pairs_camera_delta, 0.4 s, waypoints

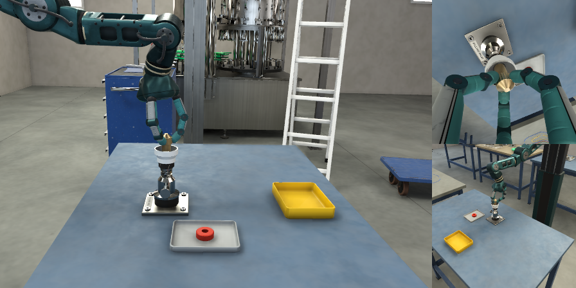R -119 -14 878, 15 98 10, 67 -3 -74, 20, tips 0 -17 150, 16 9 151, -16 9 151. Base. Camera 416, 3 -96 -28

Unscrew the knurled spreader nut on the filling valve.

position x=+2 y=-1 z=-2 rotation rx=+1.5 ry=-51.9 rz=-15.3 grip=+22 thumb thumb_x=+0 thumb_y=+39 thumb_z=-30 index index_x=-45 index_y=-26 index_z=-49 middle middle_x=+45 middle_y=-26 middle_z=-49 | base forward=+0 left=+0 turn_left=+0.0
